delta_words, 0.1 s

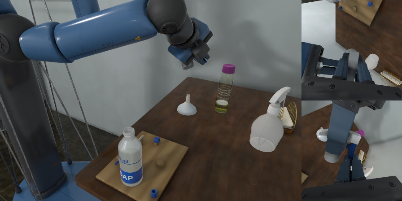R 143 152 543, 51 56 65, 62 -77 17, 9. L 101 155 575, 25 75 -61, 39 51 77, 21. Base. Camera 444, 0 47 88, 100 0 0

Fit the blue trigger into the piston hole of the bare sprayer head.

R right 4 up 1 away 1 tipnear 1 ccw 2 close 9 L right 8 up 3 near 1 ccw 1 tipright 1 close 21 B500500500
